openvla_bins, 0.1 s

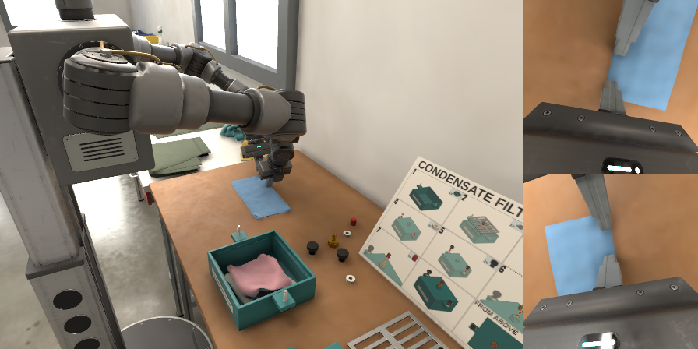R 26 32 1217, -19 56 80, 92 -20 35, 0. L 0 1 1275, 18 98 10, -92 20 -35, 0. Base. Camera 1454, 0 -88 -48

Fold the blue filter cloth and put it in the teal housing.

130 130 124 128 128 128 0 128 128 128 128 128 128 0 128 128 128
